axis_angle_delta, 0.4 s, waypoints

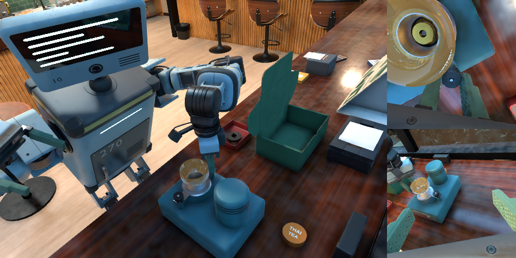R 344 -283 322, 77 49 -42, 51 -86 -7, 110. L 494 51 133, 0 0 -100, -71 71 0, 25. Base. Camera 846 -325 650, -58 55 -60, 74 66 -12

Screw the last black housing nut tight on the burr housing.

right position: 0.0 0.0 0.0
left position: 0.0 0.0 0.0; rotation: 0.00 0.00 1.00 30.0; gripper: 4.0
base: 0.0 0.0 0.0
